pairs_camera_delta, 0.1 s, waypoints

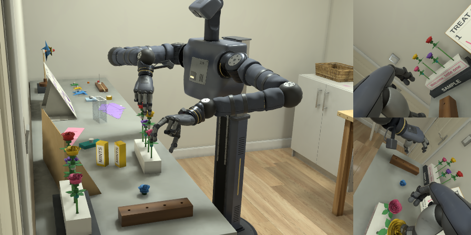R -116 -33 1742, -3 96 29, 0 29 -96, 48, tips 15 15 124, 24 79 125, 6 78 125, -10 40 66, -22 39 60. L -46 88 1456, -38 88 -29, 67 48 56, 70, tips 15 -4 124, 24 -89 126, 6 -89 125, -10 -40 66, -22 -39 59. Base. Camera 732, 2 -96 -29

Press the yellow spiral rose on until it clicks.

R: position x=+0 y=+5 z=+1 rotation rx=-0.6 ry=+0.4 rz=+0.2 grip=+1 thumb thumb_x=+0 thumb_y=+0 thumb_z=+0 index index_x=+0 index_y=+0 index_z=+0 middle middle_x=+0 middle_y=+0 middle_z=+1 ring ring_x=+0 ring_y=+0 ring_z=+0 little little_x=+0 little_y=+0 little_z=+0 | L: position x=+0 y=+1 z=+0 rotation rx=+0.1 ry=+0.8 rz=+0.2 thumb thumb_x=+0 thumb_y=+0 thumb_z=+0 index index_x=+0 index_y=+0 index_z=+0 middle middle_x=+0 middle_y=+0 middle_z=+0 ring ring_x=+0 ring_y=+0 ring_z=-1 little little_x=+0 little_y=+0 little_z=+0 | base forward=+0 left=+0 turn_left=+0.0
